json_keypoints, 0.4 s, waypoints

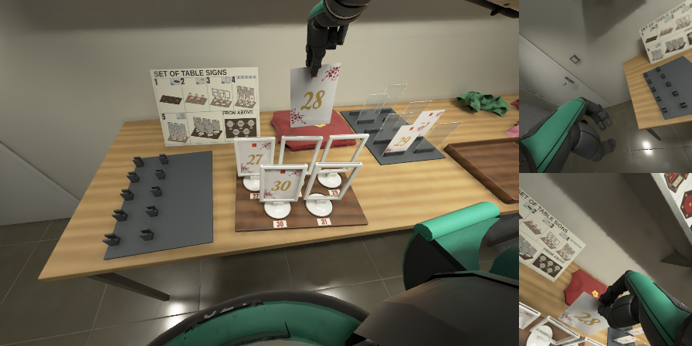R 460 -256 404, 15 -17 -97, 94 -28 20, 0, tips 15 40 123, 23 49 125, 6 49 125, -10 43 56, -22 41 51. L 243 472 452, -2 0 -100, -98 -21 2, 22, tips 15 -28 124, 24 -65 125, 6 -65 125, -10 -40 66, -21 -39 60. Base. Head -17 48. Camera 89 -23 559, 62 -19 -76, -29 -96 1
{"right": {"points": [441.8, -236.6, 520.4, 450.8, -253.7, 401.6, 469.6, -259.3, 405.5], "thumb": [15.1, 40.4, 123.2], "index": [23.3, 48.9, 125.3], "middle": [6.1, 49.5, 124.8], "ring": [-10.4, 42.5, 56.1], "little": [-21.9, 41.4, 51.2]}, "left": {"points": [245.0, 472.1, 572.0, 222.5, 467.8, 452.4, 263.4, 476.5, 451.7], "thumb": [14.7, -28.4, 124.5], "index": [24.0, -65.4, 125.3], "middle": [6.3, -65.1, 125.3], "ring": [-10.0, -40.1, 66.0], "little": [-21.3, -39.1, 59.5]}, "base": [0.0, 0.0, 0.000], "head": [-0.292, 0.838]}

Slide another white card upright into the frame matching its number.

{"right": {"points": [443.7, -234.3, 496.7, 453.5, -248.5, 377.5, 472.2, -254.2, 381.4], "thumb": [22.2, 80.6, 97.0], "index": [16.1, 24.7, 112.1], "middle": [3.8, 28.4, 110.4], "ring": [-10.6, 42.8, 55.7], "little": [-21.2, 40.5, 52.1]}, "left": {"points": [245.1, 472.1, 572.0, 222.4, 467.8, 452.4, 263.6, 476.4, 451.7], "thumb": [14.8, -28.2, 124.5], "index": [24.2, -65.5, 125.5], "middle": [6.2, -65.1, 125.2], "ring": [-10.1, -40.7, 65.4], "little": [-21.1, -39.2, 59.6]}}
